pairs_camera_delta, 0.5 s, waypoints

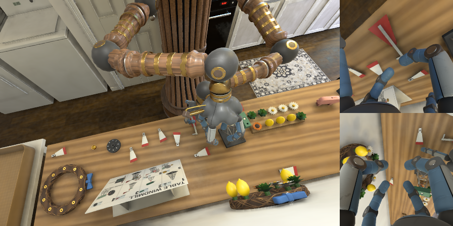R 187 77 586, 21 70 68, 56 -66 50, 56, tips 0 -38 179, 37 0 179, 0 37 178, -37 0 179. L 160 47 926, 2 52 85, 93 -32 18, 22, tips 0 21 163, 142 0 161, 0 -21 163, -142 0 161. Base. Camera 1754, -9 -46 -88

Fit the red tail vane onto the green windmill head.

R: position x=+0 y=+0 z=+0 grip=+1 thumb thumb_x=+0 thumb_y=-1 thumb_z=-1 index index_x=+1 index_y=+0 index_z=-1 middle middle_x=+0 middle_y=+0 middle_z=+0 ring ring_x=-1 ring_y=+1 ring_z=-1 | L: position x=+2 y=+31 z=+30 rotation rx=+0.3 ry=+9.4 rz=+5.7 grip=-2 thumb thumb_x=+0 thumb_y=-1 thumb_z=+0 index index_x=+3 index_y=+0 index_z=-3 middle middle_x=+0 middle_y=+0 middle_z=+0 ring ring_x=-3 ring_y=+0 ring_z=-3 | base forward=+0 left=+1 turn_left=+0.0
